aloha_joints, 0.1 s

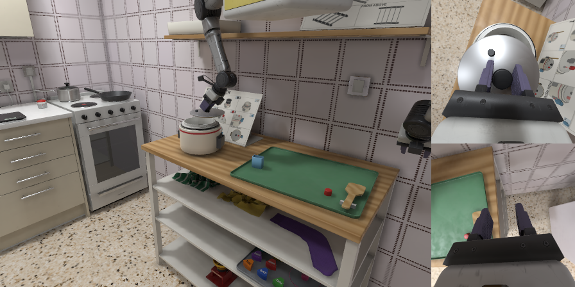R joints 41 42 -98 100 -11 -39 -99, 437 -147 1069, 62 34 -71, 48 -88 -1, 45. L joints -9 84 -74 110 31 -66 10, 15 578 1088, -39 51 -77, 79 61 0, 35. Torso joints 736. Base. Camera -420 -624 1372, 35 87 -35, 93 -37 0
[-0.149, 1.465, -1.287, 1.918, 0.549, -1.144, 0.169, 0.37, 0.718, 0.737, -1.703, 1.752, -0.187, -0.680, -1.725, 0.48, 0.736, 0.000, 0.000, 0.000]

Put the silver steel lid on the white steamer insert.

[-0.194, 1.484, -1.325, 1.877, 0.369, -1.077, 0.139, 0.00, 0.718, 0.737, -1.703, 1.752, -0.187, -0.681, -1.725, 0.48, 0.736, 0.000, 0.000, 0.000]
